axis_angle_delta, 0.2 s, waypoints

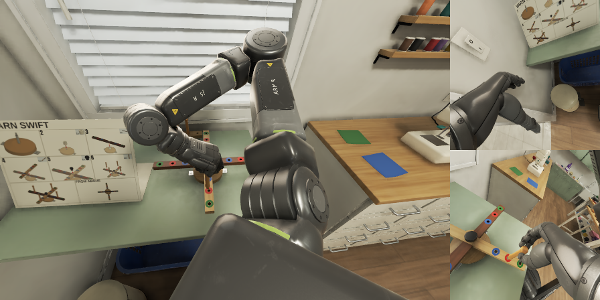R 227 -323 1015, 5 -11 -99, -83 -56 2, 11, tips 14 33 124, 24 58 125, 6 61 125, -10 42 56, -22 42 51. L 400 297 1041, 0 0 -100, -91 42 0, 96, tips 15 12 123, 21 -106 124, 4 -106 125, -13 -107 122, -28 -104 102. Base. Head -62 43. Camera 51 -73 1384, 31 -65 -69, -89 -46 4

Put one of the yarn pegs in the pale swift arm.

right position: 0.0 0.1 -0.2; rotation: 0.90 0.37 -0.24 0.2; gripper: 0.0; thumb: 0.1 1.4 -0.5; index: -0.1 -0.7 -0.2; middle: 0.0 -0.8 -0.3; ring: 0.0 0.0 0.0; little: 0.1 -0.1 0.1
left position: 0.0 0.0 0.0; rotation: 0.80 0.60 0.07 0.1
base: 0.0 0.0 0.0
